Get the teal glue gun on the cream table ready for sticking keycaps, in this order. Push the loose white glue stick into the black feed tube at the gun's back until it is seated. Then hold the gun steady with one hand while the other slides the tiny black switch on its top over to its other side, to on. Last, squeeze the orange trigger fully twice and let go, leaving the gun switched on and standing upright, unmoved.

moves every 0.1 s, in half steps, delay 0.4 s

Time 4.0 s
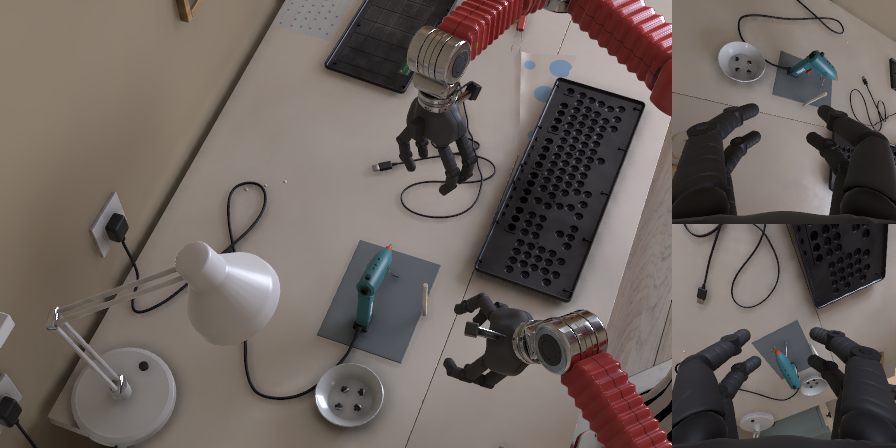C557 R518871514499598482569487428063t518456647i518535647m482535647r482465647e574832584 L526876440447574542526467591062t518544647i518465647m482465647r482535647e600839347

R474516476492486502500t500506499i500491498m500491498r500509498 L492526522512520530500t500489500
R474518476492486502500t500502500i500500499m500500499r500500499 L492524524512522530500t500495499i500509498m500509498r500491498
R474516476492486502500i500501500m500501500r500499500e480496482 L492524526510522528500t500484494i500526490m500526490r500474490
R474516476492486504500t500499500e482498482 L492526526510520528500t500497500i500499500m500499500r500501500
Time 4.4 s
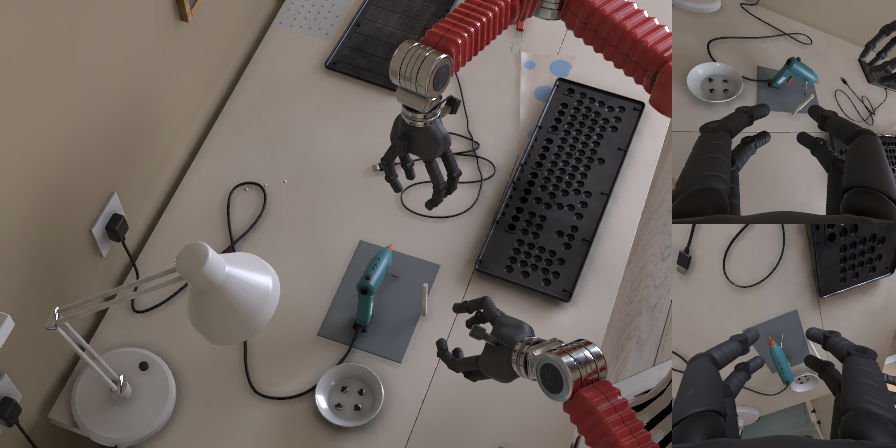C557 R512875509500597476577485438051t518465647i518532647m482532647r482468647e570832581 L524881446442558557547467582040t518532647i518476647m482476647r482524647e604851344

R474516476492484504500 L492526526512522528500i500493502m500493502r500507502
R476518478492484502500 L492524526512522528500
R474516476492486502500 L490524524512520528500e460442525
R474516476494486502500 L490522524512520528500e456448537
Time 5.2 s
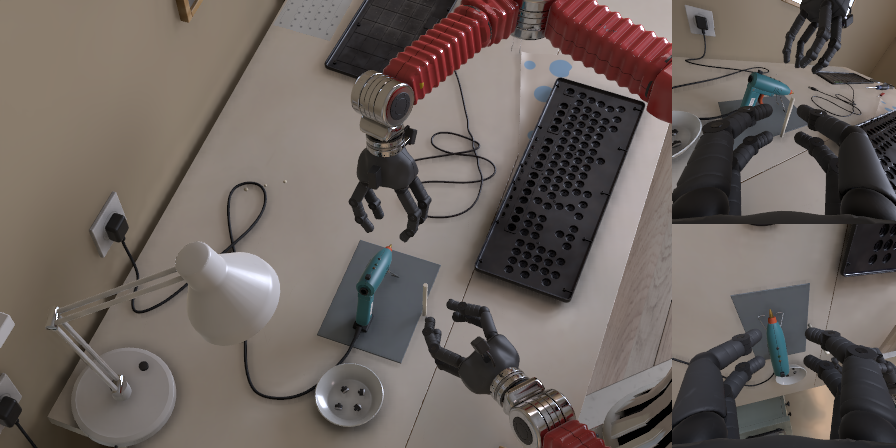C557 R500884498504594466589481459047t518468647i518532647m482532647r482468647e560834572 L520893457447521583581483556027t518522647i518479647m482479647r482521647e602854348

R492504490 L498512516506512514500
hold
hold
hold
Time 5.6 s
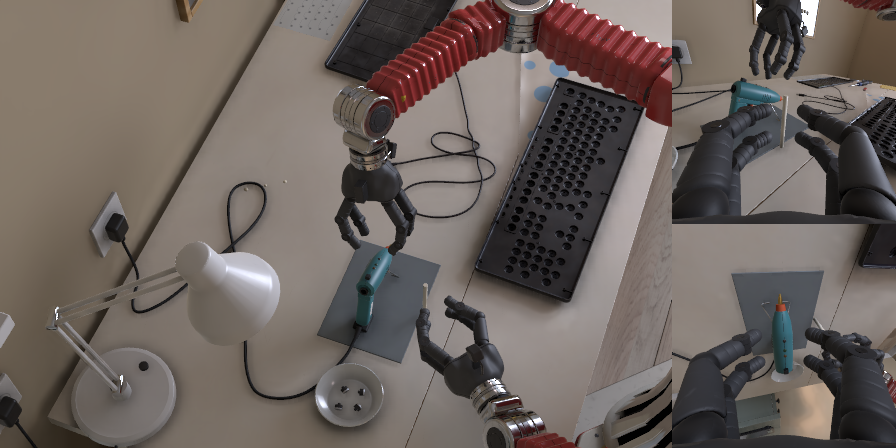C557 R495887493507592462593480469047t518468647i518532647m482532647r482468647e556836567 L518898463459503591591497541027t518522647i518479647m482479647r482522647e595853359

hold
hold
R504494502 L502494500
hold
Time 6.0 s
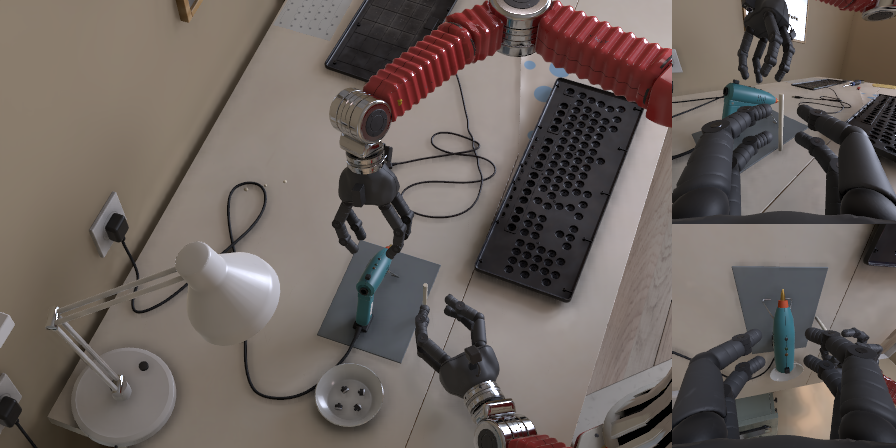C557 R494888492507592462593481470047t518468647i518532647m482532647r482468647e555837566 L518899464462500593593500538027t518522647i518479647m482479647r482522647e593855364

hold
hold
L494494512500502502500t500496500i500503500m500503500r500496500
L486492524t500496498i500506498m500506498r500494498
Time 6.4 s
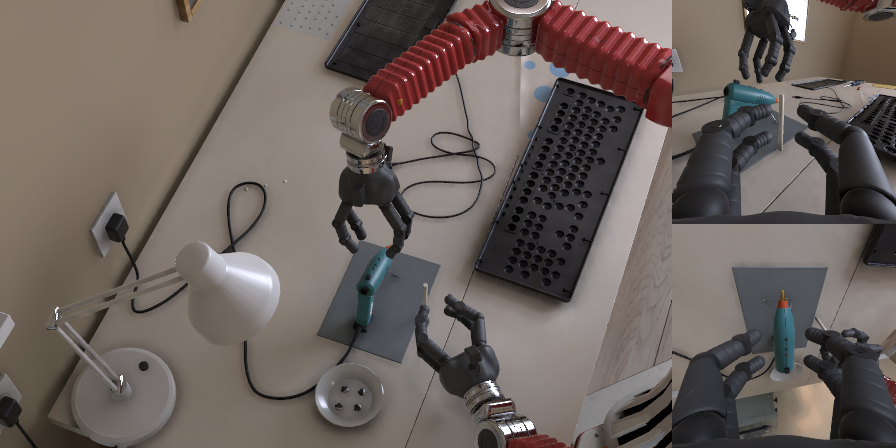C557 R494888493507592462593481470047t518468647i518532647m482532647r482468647e555837566 L518898464462501593593500538027t518522647i518479647m482479647r482522647e593855363

L484492530500502500500t500498500i500502500m500502500r500499500
L488494526t500499500i500502500m500502500r500498500
R502496500 L492496524t500496500i500505499m500505499r500495499
L494498520t500499500i500501500m500501500r500499500
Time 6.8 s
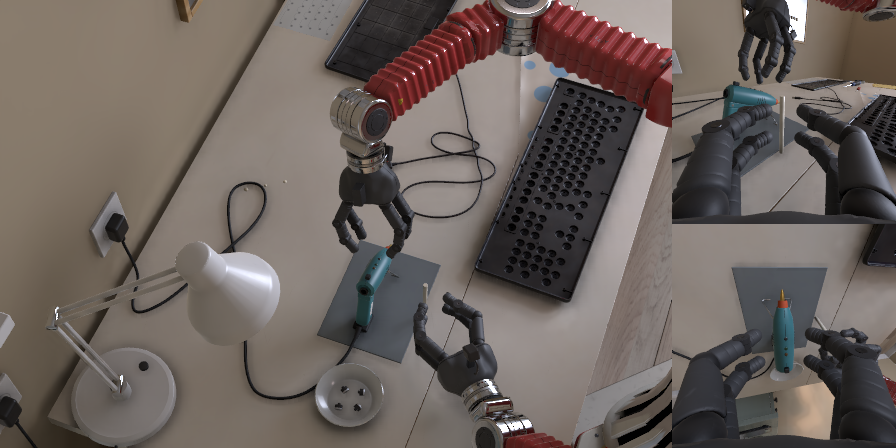C557 R494887492507592462593481470047t518468647i518532647m482532647r482468647e555836566 L518898465463500593593500537026t518521647i518479647m482479647r482521647e593855364

L496498512i500499500m500499500r500501500
hold
L502496502
Lt500499500i500501500m500501500r500499500
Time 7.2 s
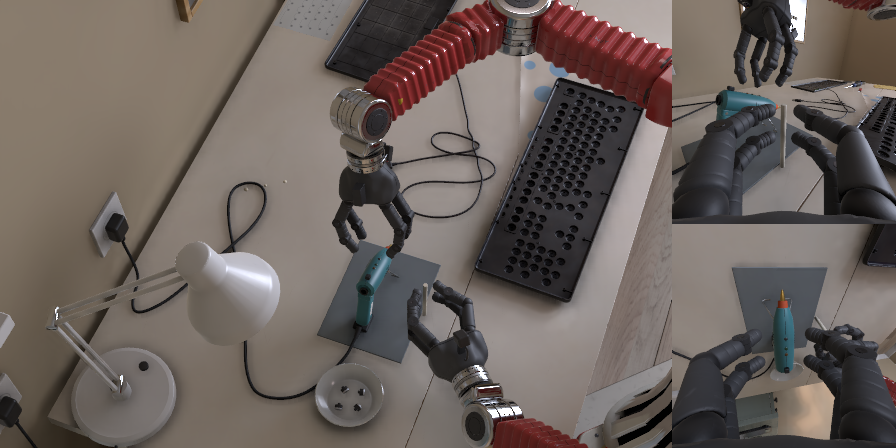C557 R494887493507592462593481470047t518468647i518532647m482532647r482468647e555836566 L514898471464500593593500536017t518517646i518484646m482484646r482516646e590855370

Lt500496500i500504500m500504500r500496500
hold
Lt500496500i500504500m500504500r500496500
Lt500496500i500504500m500504500r500496500
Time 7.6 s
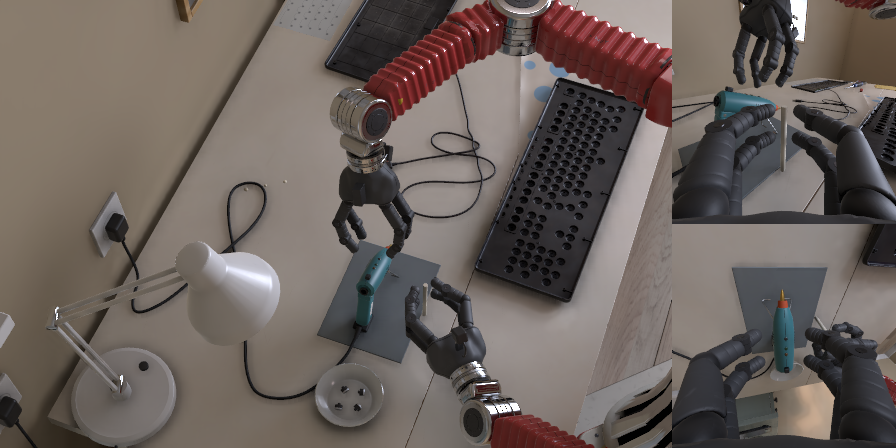C557 R494887493507592462593481470047t518468647i518532647m482532647r482468647e555836566 L514898472463500593593500537019t518518646i518482646m482482646r482518646e590855372

Lt500496500i500504500m500504500r500496500
Lt500496500i500504500m500504500r500496500
Lt500496500i500504500m500504500r500496500
Lt500501500i500499500m500504500r500496500
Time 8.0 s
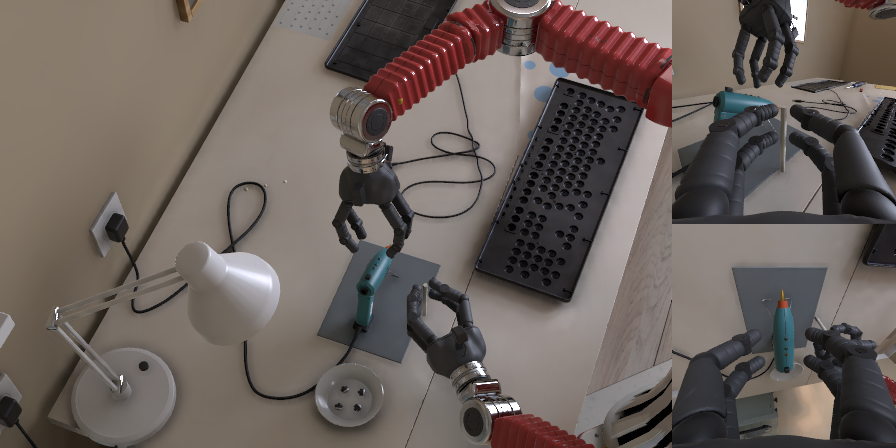C557 R494887493507592462593481470047t518468647i518532647m482532647r482468647e555836566 L514898472463500593593500537011t518513646i518486646m482486646r482514646e590855372

Lt500498499i500503499m500503499r500498499
Lt500495497i500508496m500507496r500493496
Lt500491496i500513494m500512494r500488494
Lt500491496m500512494r500487494
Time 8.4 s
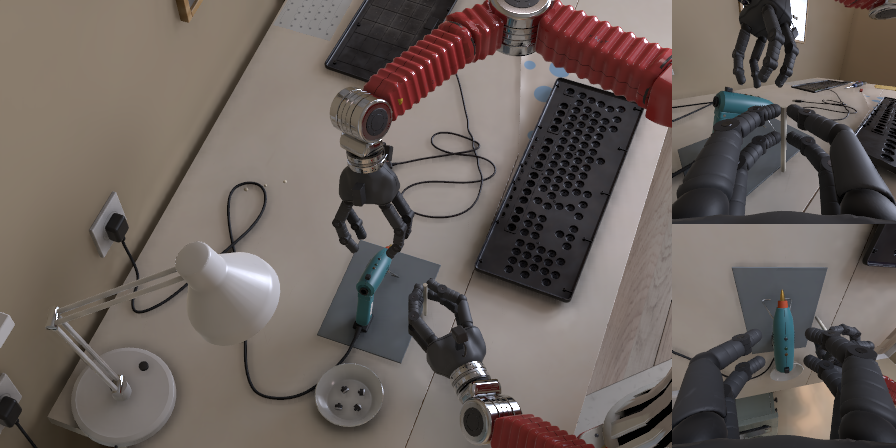C557 R494887493507592462593481470047t518468647i518532647m482532647r482468647e555836566 L514898472463500593593500537005t518510647i518489647m482489647r482510647e590855372

Lr500488495
hold
hold
L498476488
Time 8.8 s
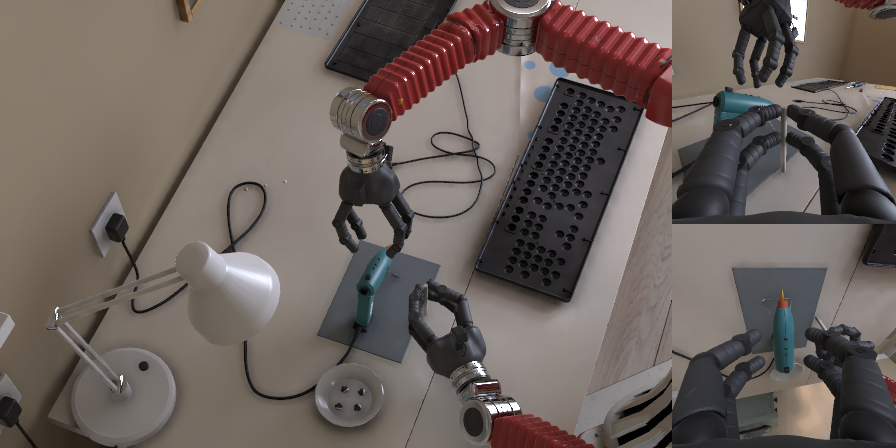C557 R494887493507592462593481470047t518468647i518532647m482532647r482468647e555836566 L514898472463500593593500537003t518509646i518490646m482491646r482509646e590855372

L492454476502500500500
L482446470506494494500
L474450470512486486500
L470462474516480482500
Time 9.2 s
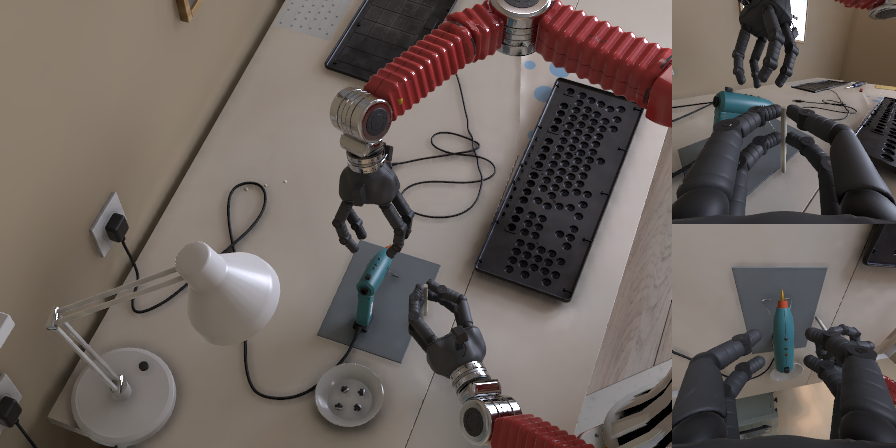C557 R494887493507592462593481470047t518468647i518532647m482532647r482468647e555836566 L514898472463500593593500537002t518509646i518490645m482491646r482509646e590855372

L468476476520478480500
L470486482520476480500
L470490482522476480500
L472490484522476480500
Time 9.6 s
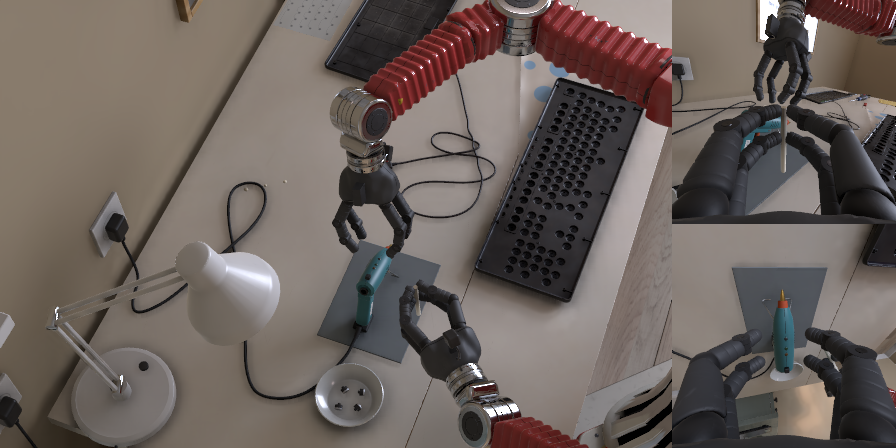C557 R494887493507592462593481470047t518468647i518532647m482532647r482468647e555836566 L509887466457497590590491543002t518509646i518490645m482491646r482509646e591850367

L470490484520476478500
L470488486520476478500
L470488486520476480500e524568512
L476492488518480482500e524568518
